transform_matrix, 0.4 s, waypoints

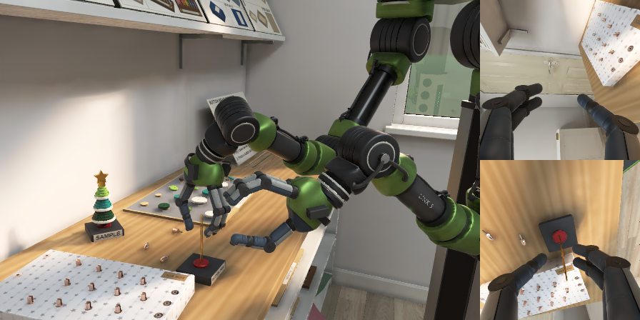R 583 134 908, 3 16 -99, -86 51 5, 38, tips 0 -28 146, 12 27 147, -12 27 146. L 507 338 1017, 96 26 -13, -13 -3 -99, 53, tips 0 35 145, 12 -35 146, -12 -35 146. Base. Camera 512 907 1265, -1 -96 -26, -100 0 4
right matrix: -0.510 -0.859 0.034 0.583 -0.846 0.508 0.160 0.134 -0.155 0.053 -0.986 0.908; gripper: 0.038; thumb: 0.000 -0.028 0.146; index: 0.012 0.027 0.147; middle: -0.012 0.027 0.146
left matrix: 0.261 -0.126 0.957 0.507 -0.965 -0.033 0.259 0.338 -0.001 -0.991 -0.130 1.017; gripper: 0.053; thumb: 0.000 0.035 0.145; index: 0.012 -0.035 0.146; middle: -0.012 -0.035 0.146
base: 0.000 0.000 0.000

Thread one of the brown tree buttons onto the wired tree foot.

right matrix: -0.523 -0.852 0.000 0.585 -0.852 0.523 0.002 0.123 -0.002 0.001 -1.000 0.978
left matrix: 0.261 -0.126 0.957 0.507 -0.965 -0.033 0.258 0.338 -0.001 -0.991 -0.130 1.017; thumb: 0.000 0.036 0.145; index: 0.012 -0.034 0.146; middle: -0.012 -0.034 0.146
